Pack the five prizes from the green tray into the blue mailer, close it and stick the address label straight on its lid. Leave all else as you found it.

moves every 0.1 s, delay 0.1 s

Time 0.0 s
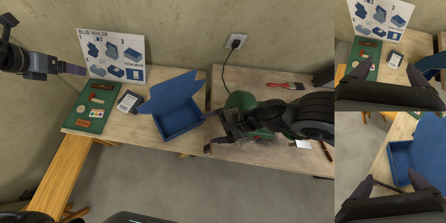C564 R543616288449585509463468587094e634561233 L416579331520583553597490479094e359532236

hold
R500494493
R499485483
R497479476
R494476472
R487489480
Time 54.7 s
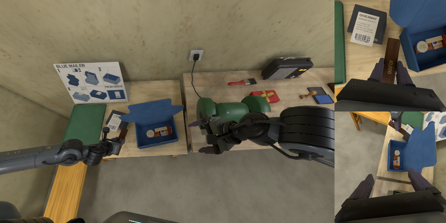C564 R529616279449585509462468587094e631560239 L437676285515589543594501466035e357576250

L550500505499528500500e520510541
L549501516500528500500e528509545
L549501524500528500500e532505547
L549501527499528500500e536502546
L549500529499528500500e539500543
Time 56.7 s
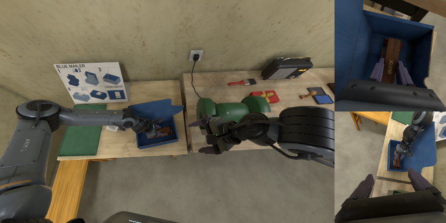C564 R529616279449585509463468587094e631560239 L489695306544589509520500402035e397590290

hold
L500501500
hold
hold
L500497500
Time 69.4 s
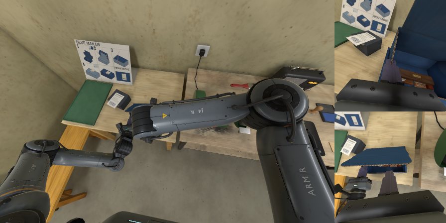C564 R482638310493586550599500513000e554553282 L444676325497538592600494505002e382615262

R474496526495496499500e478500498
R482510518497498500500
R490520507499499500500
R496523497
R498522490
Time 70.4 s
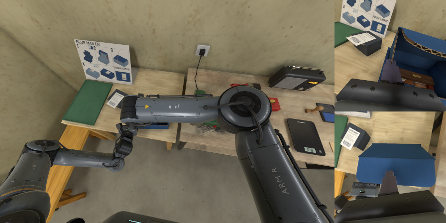C564 R469651316492591541598500520000e543561282 L444676325497537593600494505002e382615262

R501524501
R501509496
R500491490
R500481491
R500478495
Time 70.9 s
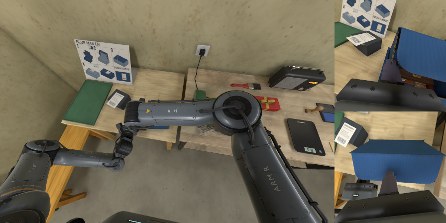C564 R469657315492591541598500520000e542565282 L444676325497538593600494505002e382615262

R501485498
R501495499
hold
hold
L499500500500500501514
hold
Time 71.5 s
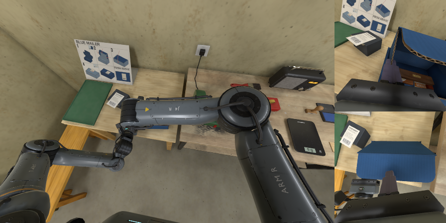C564 R469650313492591541598500520000e543561282 L444676325497538592600494505002e382614263

hold
hold
L501500499
L501497489e496509483
L501491475e489519460
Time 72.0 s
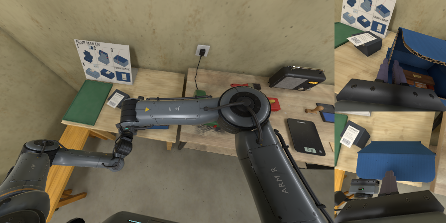C564 R469650313492591541598500520000e543561282 L444676325497538593600495505016e382614262

L489490472e481511452
L467493485500500499500e469488460
R499501500 L460493503498501499500e463467477
R499502498 L474489519492503497500e467454497
R500503497 L488485529488504496500
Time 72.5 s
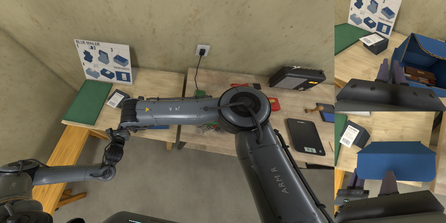C564 R469651313492591541598500520000e543561282 L433671317498540592600494505016e369612243

R500504497 L493485528487504496500
R500504497 L497488524488503496500
R500503497 L500489523489503497500
R500503497 L501488523489503497500
R500503497 L503490523487504497500
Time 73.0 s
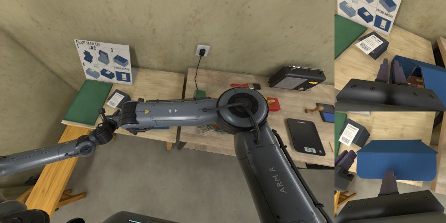C564 R469652312492591541598500520000e543562282 L430664332506558581599488501016e359589247

R500503497 L506494523486504496500
R500503498 L507496524485503496500
L516502526482504496500
L528509528479506495500
R501500500 L536516527478506494500
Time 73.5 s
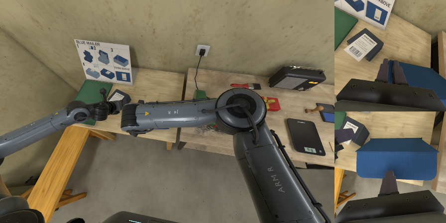C564 R469654311492591541598500520000e543563282 L436662348518579559598479498016e368591263

L539520525478506494500
L540523523479506494500
L539524521480505495500
L533531516485503497500
L527539512492502498500
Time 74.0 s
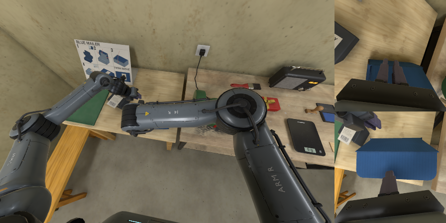C564 R469654310492591541598500520000e543563282 L455672360532592524595468498016e392598284

L517539503497501499500
L510529497
L502517491
L500507487
R499506499 L499502490
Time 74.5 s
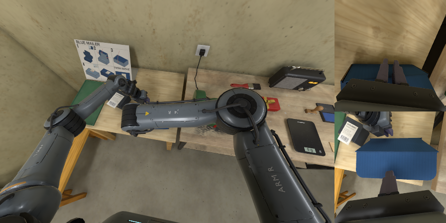C564 R469654311492591541598500520000e543563282 L465688361534592516594466499016e406604288

R499513498
R500517497
R500519497
R500519500
R500518502
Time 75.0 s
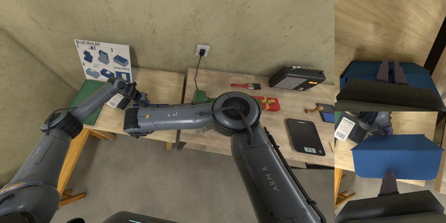C564 R469660310492591541598500520000e542567282 L465689359534592517594466499016e404605287

R500517503
R500517505
R500517508
R500517509 L500500499
R500516510e501517498
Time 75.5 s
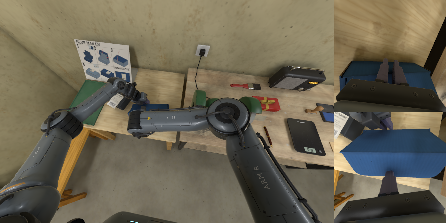C564 R469670312492591541598500520000e541573281 L465689359534592517594466499016e404605287

R500515511e502518498
R501516508
R501518503
R501518500
R500517498e502519496
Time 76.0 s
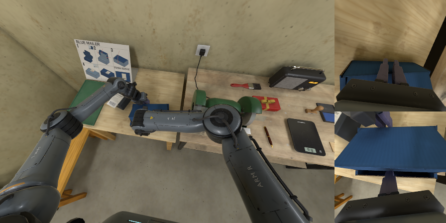C564 R469680315492591541598500520000e540582280 L465688359534593517594466499016e404605287

R500512497e504519496
Re503509498
hold
hold
R501492490
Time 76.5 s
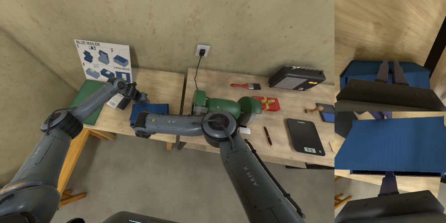C564 R469684314492591541598500520000e541587279 L465689359534593517594466499016e404605287

R500482480
R500468485
R500456496
R503454510
R505461522 L499498500
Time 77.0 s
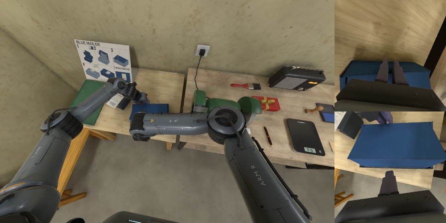C564 R469668309491591541598500520000e545578281 L465689359534593517594466499016e404605287

R508477535 L495483502
R509496543 L489466504500499499503
R507515534 L479461504501496496503
R504530517 L470467499503492493506
R499532501e493515497 L460482491505487488500
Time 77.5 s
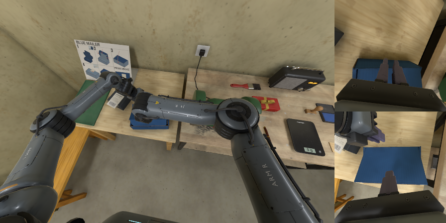C564 R473663326492591541598500519000e547575282 L460677360536591519593463501016e397600285

R495528493e492512497 L455494489507483483508
R495525490 L451500488507481481500
R496524490 L451500487507481481504
R498522494 L450499488508480481500e461484449
R500519496 L450500488508480481504
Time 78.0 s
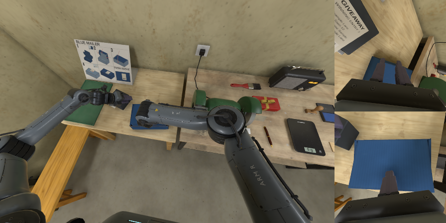C564 R472677324492591541598500520000e543583280 L435672354551575543574437523030e369599259

R500515498 L450501488509481481500
R499512498 L450503488509481481500
R498506499 L451511488508481481500
R499502499 L455520489508482483500
R500489500 L465527491506485486500
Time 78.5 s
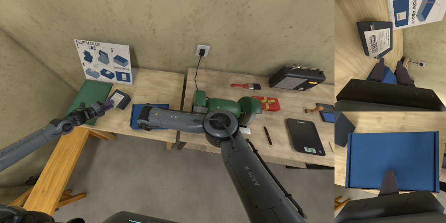C564 R472684323492591542598499520000e542587279 L407673348552547571536412532034e358592240

R504474502500499501500 L477528494504489490503
R517470513500496500500 L489518498503493495500
R530477521500493500500
R535483525500491500500
R537487526500490500500 L500500500500500500503
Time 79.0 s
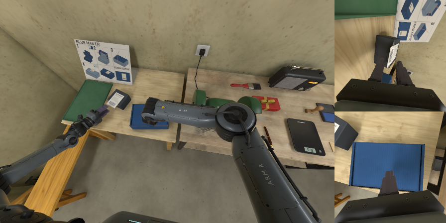C564 R481672329489591541596500527000e556577282 L396683345544534583517406530035e361603235

R538488526500490500500
R538488525500491500500
R534489523500492500500
R529491520500493500500
R518495512500496500500
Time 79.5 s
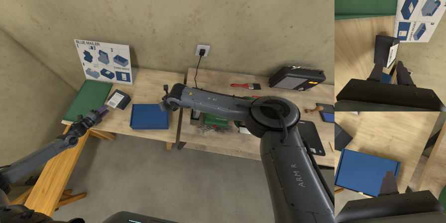C564 R499666342483591538591500542000e570571282 L396683345545534583516406530037e361603235

hold
hold
R499500500
hold
hold
L506502510
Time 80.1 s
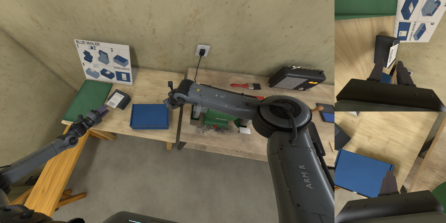C564 R504665345481591538589500546000e573570281 L396683345545534583517406530037e361603235

L511503520
L512503521
L508503515
L504502508
hold
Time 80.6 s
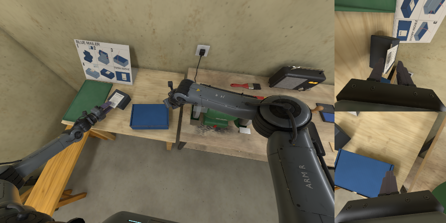C564 R504665345481591538589500545000e573570281 L401684354545534583516406530037e366609240

hold
L500500500500500500463
hold
hold
hold
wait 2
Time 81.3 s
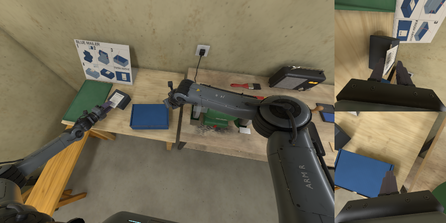C564 R504665345481591538589500545000e573570281 L401685354545534583516406530028e366609240

hold
hold
L500498500
L501489501
L501479502
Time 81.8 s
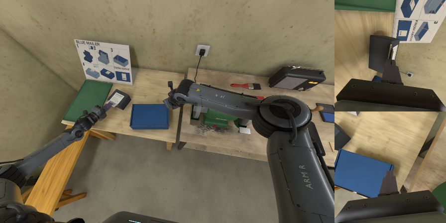C564 R504665345481591538589500545000e573570281 L401684354545534583516406530000e365608240

L500472501
L501469498
L511470495500498500500
L523475491500495500500
L534486487500493500500
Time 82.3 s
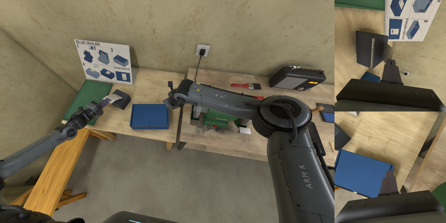C564 R503665345481591538589500545000e573570281 L403669354543534583516406530000e359597238

L541496485500492499500
L544501484500492499500
L544501484500492500500
L544501485501492500500
L544502484501492500500e520535496
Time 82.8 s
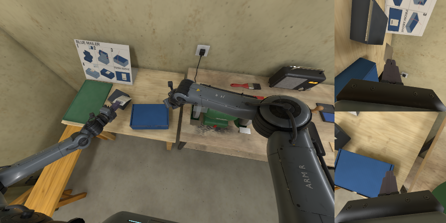C564 R503665345481591538589500545000e573570281 L425666345531535589511406533000e361603235

L544502484500492500500
L544500485500491500500
L545501484500491500500
L544502484500492500500
L543501484500492500500
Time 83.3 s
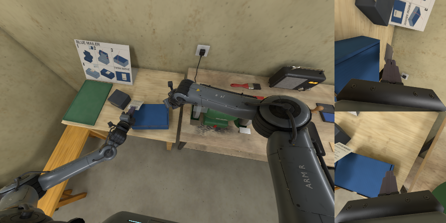C564 R504665345481591538589500545000e573570281 L453667335514535593505406534000e382630231

L544501484500491500500
L544501484501491500500
L541501485501492500500
L524500491
L508500497
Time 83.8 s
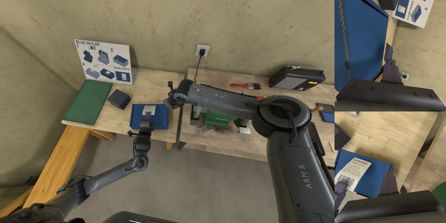C564 R504665345481591538589500545000e573570281 L474667327501534594500406534000e408645227

L498500501500499501500
hold
hold
L500500500
hold
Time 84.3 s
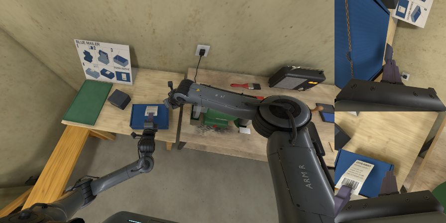C564 R504665345481591538589500545000e573570281 L476667327499534594500406534000e411646227

R490502501 L500504500
R473506502500499500500 L500510500e497499502
R458509503 L499513498
R453509505500499500500 L499513496
R454512504 L500514494
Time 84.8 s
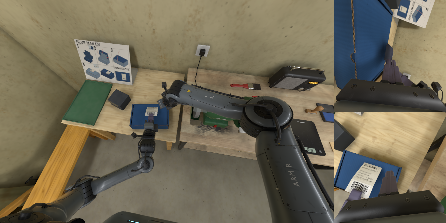C564 R490668346481591537589500547000e557574283 L476672326499534594500406534000e411646226

R458517503 L500514495
R470523501 L500513496
R487528500 L500513496
R498527499 L501510497
R500519499 L501505498
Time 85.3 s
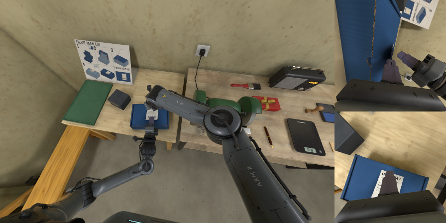C564 R474680347481591537588500547000e540585279 L476679324499534594500406534000e412646225

R500510500 L500501500500500500516
hold
R501504500500499500500
hold
hold
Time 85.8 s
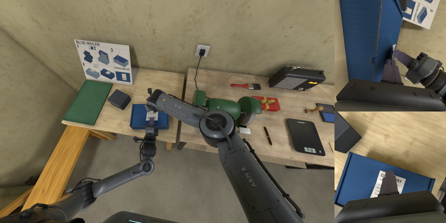C564 R474683347480591537588500547000e540586279 L476680324499534594500406534000e412646225

hold
hold
hold
L500499494
L500498485
L500498477
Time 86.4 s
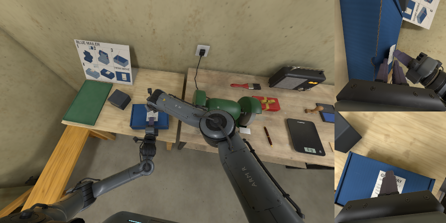C564 R474683347480591537588500548000e540586279 L476679323499534594500406534016e412646224

L500498473
L500503471
L501511471
L501520480
L500526494e502501501
